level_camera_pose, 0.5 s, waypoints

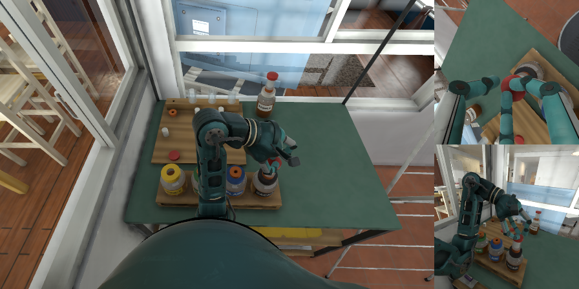R 161 484 292, 49 87 8, -86 50 -13, 16, tips 0 -21 152, 12 7 149, -12 7 149. Base. Head -8 55. Camera 730, 0 82 57, 100 0 0
R540621323549587508414550487016t500500500i500500500m500500500 B500500500 E500500

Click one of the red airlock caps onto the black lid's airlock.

R541618323549587507414549487035i512508506m489507506 E501500
